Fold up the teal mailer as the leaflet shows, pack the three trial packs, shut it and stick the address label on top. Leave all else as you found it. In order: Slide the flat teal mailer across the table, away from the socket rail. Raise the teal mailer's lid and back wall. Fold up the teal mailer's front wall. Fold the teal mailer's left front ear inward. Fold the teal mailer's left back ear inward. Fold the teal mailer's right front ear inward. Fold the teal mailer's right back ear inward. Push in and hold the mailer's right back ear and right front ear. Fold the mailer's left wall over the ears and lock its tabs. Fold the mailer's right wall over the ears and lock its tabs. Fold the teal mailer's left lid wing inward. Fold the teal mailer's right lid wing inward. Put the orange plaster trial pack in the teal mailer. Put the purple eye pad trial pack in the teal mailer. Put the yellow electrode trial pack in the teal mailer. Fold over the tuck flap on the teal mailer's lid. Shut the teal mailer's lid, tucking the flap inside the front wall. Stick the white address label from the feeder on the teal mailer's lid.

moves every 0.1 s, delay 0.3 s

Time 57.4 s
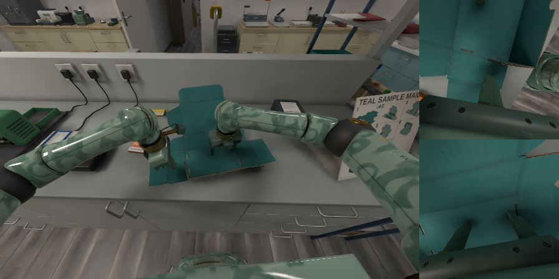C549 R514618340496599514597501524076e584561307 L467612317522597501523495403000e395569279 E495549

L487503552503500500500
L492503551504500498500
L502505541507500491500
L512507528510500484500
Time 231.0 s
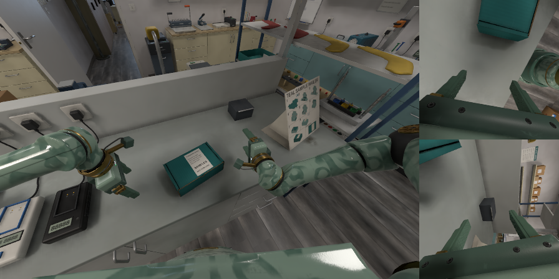C549 R538608350480524595485403521080e610557296 L437611300514599509557500418090e371559252 E495549

hold
hold
hold
hold
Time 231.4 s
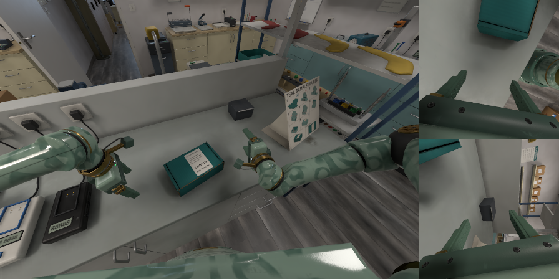C549 R538608350480524595485403521080e610557296 L437611300514599509557500418090e371559252 E495549

hold
hold
hold
hold
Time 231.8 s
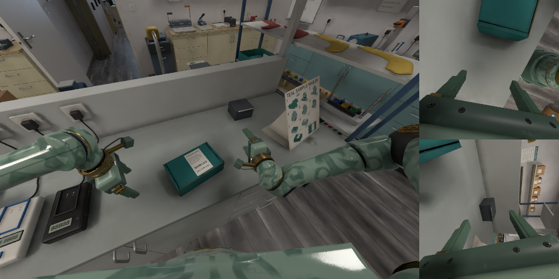C549 R538608350480524595485403521080e610557296 L437611300514599509557500418090e371559252 E495549

done
